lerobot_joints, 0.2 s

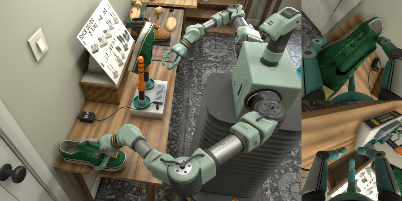R joints 15 89 -33 125 -93 33 140, 430 -316 91, 52 55 -65, 30 60 74, 31, tips 0 -24 147, 20 12 146, -21 12 147. L joints 86 47 -104 92 -153 55 55, 687 294 60, 72 0 -70, 70 0 72, 133, tips 0 75 146, 64 -37 146, -64 -37 147. Torso joints 267. Base. Camera 369 772 951, 10 -67 -73, -99 -15 1
{"right_j1.pos": 15.4, "right_j2.pos": 89.0, "right_j3.pos": -32.6, "right_j4.pos": 124.9, "right_j5.pos": -93.4, "right_j6.pos": 33.3, "right_j7.pos": 139.9, "right_grip.pos": 22, "right_thumb_x.pos": 0.0, "right_thumb_y.pos": -23.7, "right_thumb_z.pos": 146.7, "right_index_x.pos": 20.4, "right_index_y.pos": 11.6, "right_index_z.pos": 146.4, "right_middle_x.pos": -20.5, "right_middle_y.pos": 11.6, "right_middle_z.pos": 146.8, "left_j1.pos": 86.3, "left_j2.pos": 47.3, "left_j3.pos": -103.9, "left_j4.pos": 92.5, "left_j5.pos": -152.6, "left_j6.pos": 55.3, "left_j7.pos": 54.6, "left_grip.pos": 93, "left_thumb_x.pos": 0.0, "left_thumb_y.pos": 74.6, "left_thumb_z.pos": 146.5, "left_index_x.pos": 64.2, "left_index_y.pos": -37.2, "left_index_z.pos": 146.4, "left_middle_x.pos": -64.4, "left_middle_y.pos": -37.3, "left_middle_z.pos": 146.7, "t1.pos": 267.2, "forward.pos": 0.0, "left.pos": 0.0, "turn_left.pos": 0.0}

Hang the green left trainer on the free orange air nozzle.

{"right_j1.pos": 15.4, "right_j2.pos": 89.0, "right_j3.pos": -32.6, "right_j4.pos": 124.9, "right_j5.pos": -93.4, "right_j6.pos": 33.3, "right_j7.pos": 139.9, "right_grip.pos": 22, "right_thumb_x.pos": 0.0, "right_thumb_y.pos": -24.2, "right_thumb_z.pos": 146.7, "right_index_x.pos": 20.5, "right_index_y.pos": 11.7, "right_index_z.pos": 146.3, "right_middle_x.pos": -20.4, "right_middle_y.pos": 11.6, "right_middle_z.pos": 146.8, "left_j1.pos": 86.0, "left_j2.pos": 47.7, "left_j3.pos": -103.5, "left_j4.pos": 92.7, "left_j5.pos": -153.1, "left_j6.pos": 54.8, "left_j7.pos": 55.1, "left_grip.pos": 77, "left_thumb_x.pos": 0.0, "left_thumb_y.pos": 61.7, "left_thumb_z.pos": 146.5, "left_index_x.pos": 52.8, "left_index_y.pos": -31.0, "left_index_z.pos": 146.4, "left_middle_x.pos": -54.1, "left_middle_y.pos": -31.1, "left_middle_z.pos": 146.7, "t1.pos": 267.2, "forward.pos": 0.0, "left.pos": 0.1, "turn_left.pos": 0.0}
